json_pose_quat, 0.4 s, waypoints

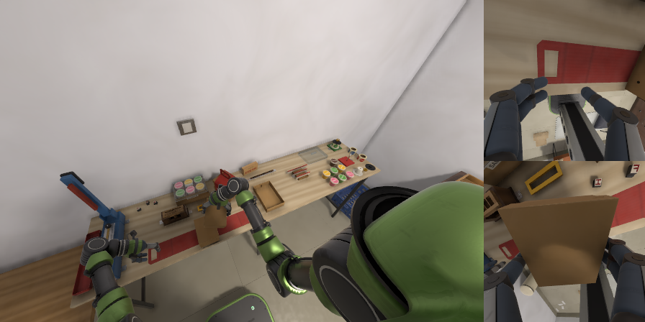R 531 -72 1001, 6 20 -98, -31 -93 -20, 103, tips 0 -61 146, 12 60 147, -12 59 146. L 504 276 894, 0 -25 -97, 0 -97 25, 51, tips 0 34 146, 12 -33 147, -12 -33 147. Base. Camera 109 -32 1762, 65 -28 -70, -39 -92 0
{"right": {"position": [0.531, -0.072, 1.001], "rotation": [0.102, -0.982, 0.159, -0.013], "gripper": 0.103, "thumb": [0.000, -0.061, 0.146], "index": [0.012, 0.060, 0.147], "middle": [-0.012, 0.059, 0.146]}, "left": {"position": [0.504, 0.276, 0.894], "rotation": [0.124, 0.992, 0.000, -0.002], "gripper": 0.051, "thumb": [0.000, 0.034, 0.146], "index": [0.012, -0.033, 0.147], "middle": [-0.012, -0.033, 0.147]}, "base": [0.000, 0.000, 0.000]}

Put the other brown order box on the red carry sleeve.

{"right": {"position": [0.527, -0.005, 0.983], "rotation": [0.008, -0.995, 0.015, 0.095], "gripper": 0.088, "thumb": [0.000, -0.053, 0.147], "index": [0.012, 0.054, 0.148], "middle": [-0.012, 0.049, 0.147]}, "left": {"rotation": [0.123, 0.992, 0.000, -0.003], "gripper": 0.050, "index": [0.012, -0.034, 0.147], "middle": [-0.012, -0.034, 0.147]}}
